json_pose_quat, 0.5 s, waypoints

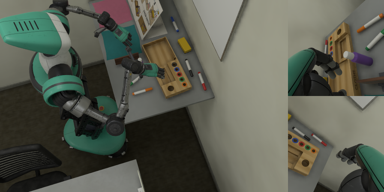R 454 -187 365, 0 0 -100, 100 0 0, 96, tips 15 -12 123, 21 106 124, 4 106 125, -13 107 122, -28 104 102. L 398 162 203, 35 10 -93, -43 90 -6, 28, tips 15 -24 124, 24 -67 125, 6 -68 125, -10 -40 66, -21 -39 59. Base. Camera 268 -896 1761, 8 40 -92, 96 -28 -4
{"right": {"position": [0.454, -0.187, 0.365], "rotation": [0.001, -0.707, -0.707, 0.002], "gripper": 0.096, "thumb": [0.015, -0.012, 0.123], "index": [0.021, 0.106, 0.124], "middle": [0.004, 0.106, 0.125], "ring": [-0.013, 0.107, 0.122], "little": [-0.028, 0.104, 0.102]}, "left": {"position": [0.398, 0.162, 0.203], "rotation": [0.182, -0.220, 0.958, 0.009], "gripper": 0.028, "thumb": [0.015, -0.024, 0.124], "index": [0.024, -0.067, 0.125], "middle": [0.006, -0.068, 0.125], "ring": [-0.010, -0.040, 0.066], "little": [-0.021, -0.039, 0.059]}, "base": [0.000, 0.000, 0.000]}

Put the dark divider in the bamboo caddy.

{"right": {"position": [0.454, -0.188, 0.365]}, "left": {"position": [0.376, 0.143, 0.099], "rotation": [0.252, 0.045, 0.967, 0.013], "gripper": 0.030, "thumb": [0.015, -0.025, 0.125], "index": [0.024, -0.069, 0.125], "middle": [0.006, -0.069, 0.125], "ring": [-0.010, -0.041, 0.066]}}
